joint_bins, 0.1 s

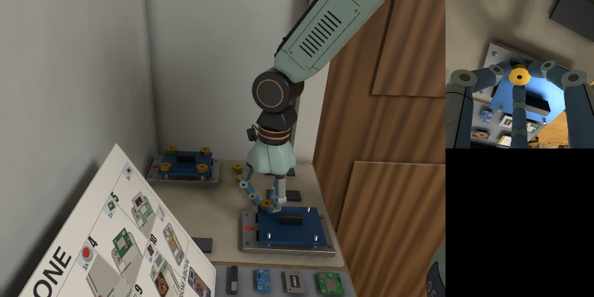R joints 23 23 118 6 33 157, 377 -168 56, 0 1 -100, -100 9 0, 25, tips 0 -20 147, 17 10 146, -19 10 147. Torso joints 278. Base. Camera 448 419 519, 4 -86 -50, -100 -5 2

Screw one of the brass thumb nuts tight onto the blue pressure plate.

128 127 128 127 128 87 59 128 127 128 128 128 128 127 128 128 128 128 128 128
